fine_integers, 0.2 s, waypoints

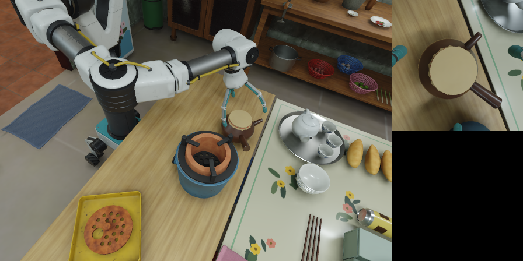R 630 96 894, 32 16 -93, 69 -71 11, 170, tips 0 -91 200, 79 46 200, -79 46 200. Camera 750 -540 1539, -26 55 -80, 84 53 9
62973,9578,89374,-28263,-11745,-5654,16953,0,-9103,19962,7880,4559,19964,-7913,4578,19964

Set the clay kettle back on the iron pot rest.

63352,9788,88051,-28292,-11829,-5351,17490,0,-9603,19962,8380,4859,19964,-8314,4778,19964
